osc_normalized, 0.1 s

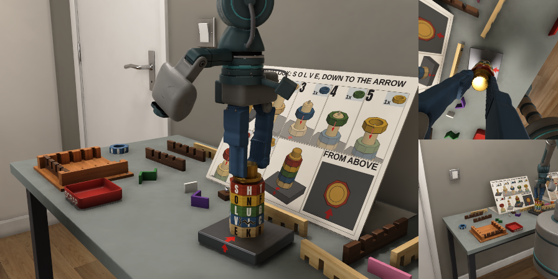R 590 -45 135, 0 1 -100, -86 -51 0, 31. Base. Camera 421 -676 340, 18 95 -24, 98 -19 0

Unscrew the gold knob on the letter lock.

[0.008, -0.010, -0.002, 0.000, 0.003, 0.216, 1.00, 0.000, 0.000, 0.000]
